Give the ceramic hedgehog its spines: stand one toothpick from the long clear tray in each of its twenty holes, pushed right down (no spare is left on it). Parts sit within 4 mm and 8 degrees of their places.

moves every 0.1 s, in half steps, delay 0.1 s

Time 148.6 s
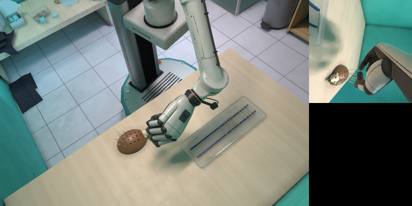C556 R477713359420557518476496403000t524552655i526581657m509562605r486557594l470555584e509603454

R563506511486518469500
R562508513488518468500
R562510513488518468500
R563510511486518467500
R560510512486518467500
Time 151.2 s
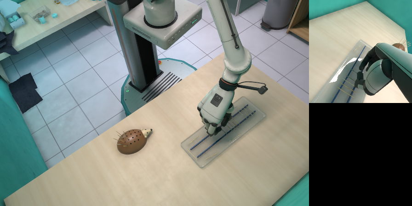C556 R543737369516599499425511435000t524552655i526581657m509562605r486557594l470555584e517599462

R498512504
R499510502
R499506502
R497504501
R499502502t500505499i500495500
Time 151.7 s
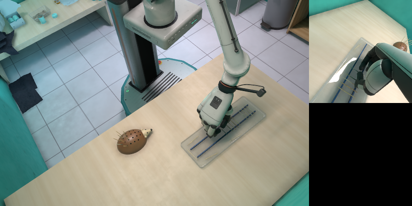C556 R543740370516599499425511435000t524552655i526581657m509562605r486557594l470555584e518601461

R499502502
Rt500505500
Rt500503500i500495500
Rt500502499i501497498m499500499r500500499
Rm499500498r500501497l500500498
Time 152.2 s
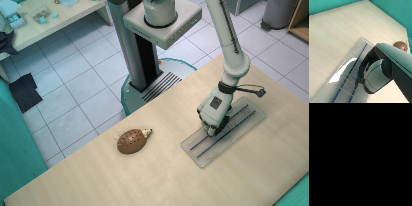C556 R543741370516599498425511435000t524557655i526577657m509562605r486557594l470555584e518601460

Rt501503498i502496497m499500497
Rt501502500i501498500m500500496r500500496l501500496
R497496501t500502500m500500496r500500496l501501497
R497492501m500500496l501501497
R500488500i500498499m500500497r499501497l500501498
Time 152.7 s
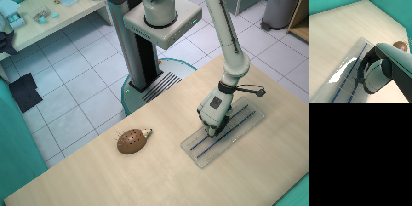C556 R543741370516599498425511434000t525557654i528575657m508562601r486557589l470556581e518601460

R503482497m501500498
R505476494t500504498i500495498
R507474490t501505497i500494497
R509478489t501506497
Rt501506497i500494497
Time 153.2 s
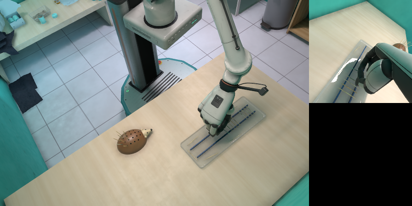C556 R544736368516599498425511435000t524558654i527574656m509562597r486558587l470557579e518600462

Rt501507497i501494497
Ri502493496
Rt502508496
R490488498503498503500t502509496i501492495
R471468491508494510500i501491495m500500499l500500499
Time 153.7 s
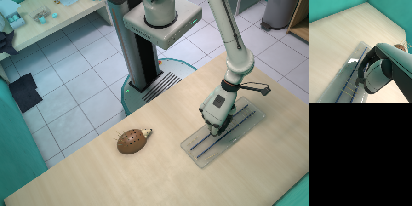C556 R545735367516599499425511435000t524558654i528574656m509562597r486558587l470557579e518600462

R454456485513490519500t502510495r500501499
R443460485517486525500i502490495
R439468483520484529500t502511494i502490494m500501499r500501499
R434472481522484530500t502512494i502489494r500501499l501501499
R436474482520484529500i502489493m500501498r500500498
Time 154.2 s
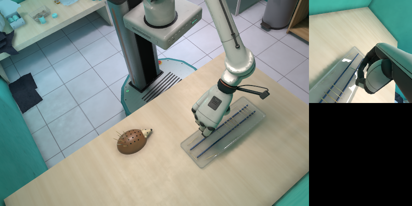C556 R532726364497599512431507428000t524558654i527574656m509562596r486559586l469557578e515600460

R436476482519484531500t502513493i501488493
R438478482519484531500t502513493i501487492r500500499l501500499
R437482484521484532500i502488493m500500499r500501499
R437484484519486531500t502510495i501491495
R437484484519484531500t500506497i495497498m500499501r500500501l500500501
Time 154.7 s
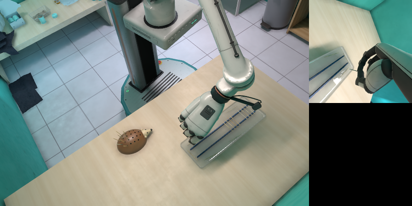C556 R513719360469591528441505420000t525560654i533571655m509563594r486559584l470558576e514605454

R436486486521484532500t501503498i494500499m500499502
R436488486519484531500t504504499i499497499m500499504r500499503l501499503
R436490486519484531500
R436488486519484531500t505504499m499500504r500499503l501499503
R438490487519484531500
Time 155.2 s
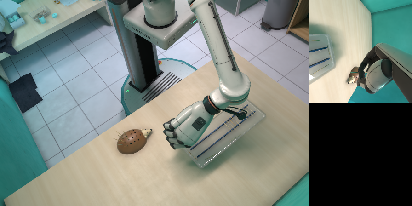C556 R494715356441572537452506413000t520560654i527572656m509562597r486558587l470557579e513612447

R437494489519484531500
R436496491519484531500r500500501
R434496490520484529500
R433498491520484529500
R435502492519484531500
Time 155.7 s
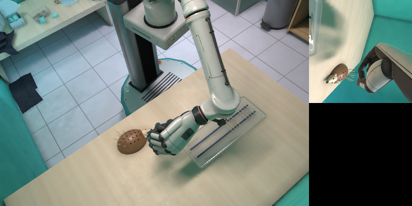C556 R475712352419545538463511408000t520560655i527571656m509561599r486558589l470556580e511618442

R434504494519484531500
R434510496519484531500
R436518499518484528500
R449530505514488522500
R468528507509492515500
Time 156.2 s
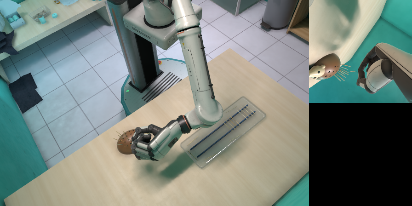C556 R457713350406515532472520406000t520560655i527571656m509561599r486558589l470556580e507624437

R486516507
Rt504505498
R501498503
Rr500500499
R497498503494500499500m500501500l500500499
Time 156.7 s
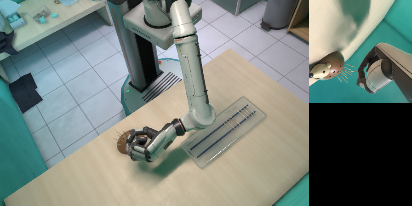C556 R452716350404507529474522406000t521560655i527572656m509561599r486558589l470556580e506627435

R493498501479498497500m500501499
R488498501467498496500r499500499
R488498503462500496500
R488498501468500498500
Rm500500501
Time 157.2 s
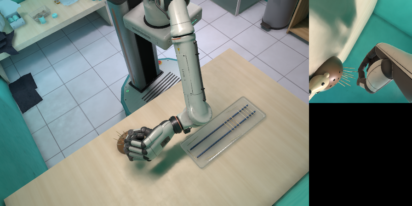C556 R450717350405517525475499403000t520560655i527572656m509562598r486558588l469556580e504625436

Rr500500501
Rm500500502l501500501
Rm500500501l501500500
R500500504
R501504507500498500500m500500499r500500499
R501506507502496501500
